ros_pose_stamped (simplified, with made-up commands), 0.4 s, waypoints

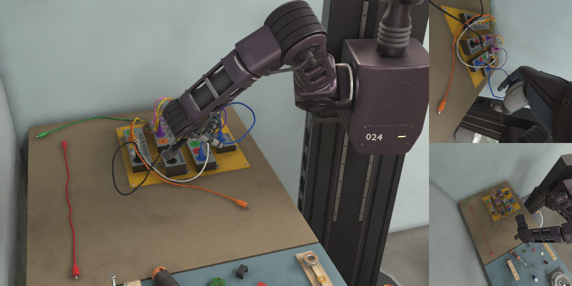R 129 -387 181, -25 60 -76, -94 -33 5, 13, tips 12 21 104, 13 58 105, 5 37 62, -8 34 55, -18 33 50. Base. Camera 1135 -398 829, -84 1 -55, 1 100 -1
pose: {position: {x: 0.1286, y: -0.3874, z: 0.1805}, orientation: {x: -0.760, y: 0.549, z: 0.298, w: 0.182}}
gripper: {position: 0.0133}
thumb: {thumb_x: 0.0123, thumb_y: 0.0213, thumb_z: 0.1039}
index: {index_x: 0.0126, index_y: 0.0578, index_z: 0.1052}
middle: {middle_x: 0.0053, middle_y: 0.0365, middle_z: 0.0619}
ring: {ring_x: -0.0080, ring_y: 0.0342, ring_z: 0.0552}
little: {little_x: -0.0181, little_y: 0.0332, little_z: 0.0497}
base: {forward: 0.0000, left: 0.0000, turn_left: 0.000}

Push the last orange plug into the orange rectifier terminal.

pose: {position: {x: 0.1312, y: -0.3616, z: 0.1370}, orientation: {x: -0.607, y: 0.693, z: 0.278, w: 0.272}}
thumb: {thumb_x: 0.0125, thumb_y: 0.0214, thumb_z: 0.1040}
index: {index_x: 0.0125, index_y: 0.0576, index_z: 0.1052}
middle: {middle_x: 0.0052, middle_y: 0.0366, middle_z: 0.0622}
ring: {ring_x: -0.0080, ring_y: 0.0334, ring_z: 0.0544}
little: {little_x: -0.0173, little_y: 0.0326, little_z: 0.0500}
base: {forward: 0.0001, left: -0.0001, turn_left: 0.000}
